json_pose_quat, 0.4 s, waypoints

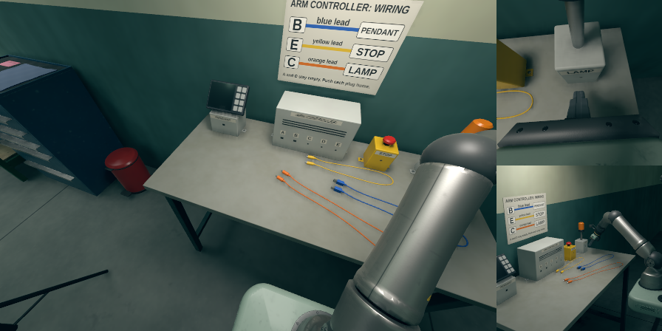R 654 -371 82, 53 -1 -85, -2 -100 0, 0. Base. Camera 7 176 630, 64 22 -74, 32 -95 0
{"arm": {"position": [0.654, -0.371, 0.082], "rotation": [0.002, 0.961, -0.011, 0.276], "gripper": 0.000}, "base": [0.000, 0.000, 0.000]}

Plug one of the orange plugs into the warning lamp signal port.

{"arm": {"position": [0.635, -0.366, 0.100], "rotation": [0.002, 0.961, -0.010, 0.276], "gripper": 0.015}}
